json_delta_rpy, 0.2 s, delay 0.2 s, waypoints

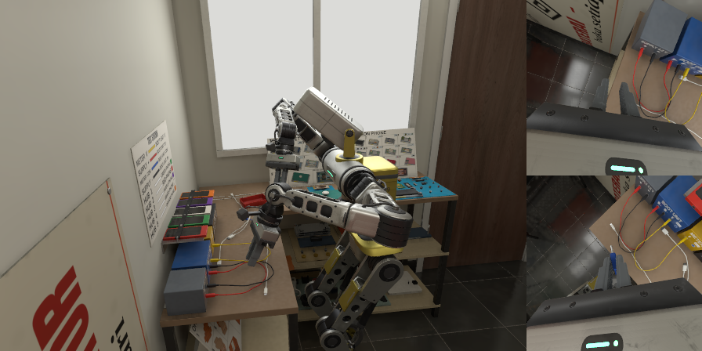R 329 119 308, 23 41 -88, 87 -50 -1, 9. L 447 370 205, 43 6 -90, 14 -99 0, 21. Base. Camera 448 1152 740, -6 -94 -34, -99 8 -6

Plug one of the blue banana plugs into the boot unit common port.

{"right": {"position": {"x": 44.2, "y": 42.9, "z": -34.1}, "rotation": {"roll": 0.5, "pitch": -0.8, "yaw": -17.9}, "grip": 0.00}, "left": {"position": {"x": 0.7, "y": -0.3, "z": 0.1}, "rotation": {"roll": -0.1, "pitch": 0.0, "yaw": 0.0}}, "base": {"forward": -0.3, "left": 0.0, "turn_left": 0.0}}
